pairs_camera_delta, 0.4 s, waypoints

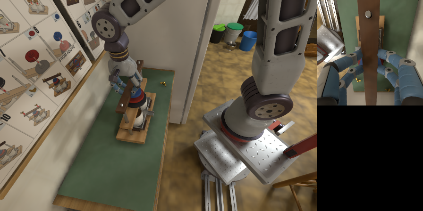R -121 -66 576, 2 61 79, -99 -12 11, 25, tips 18 -20 145, 18 21 146, -18 20 145, -18 -20 146. Base. Camera 688, 0 -61 -79

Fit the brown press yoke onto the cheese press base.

position x=+0 y=+3 z=+4 grip=+2 thumb thumb_x=+0 thumb_y=-1 thumb_z=+0 index index_x=+0 index_y=+1 index_z=+0 middle middle_x=+0 middle_y=+1 middle_z=+1 ring ring_x=+0 ring_y=-1 ring_z=+0
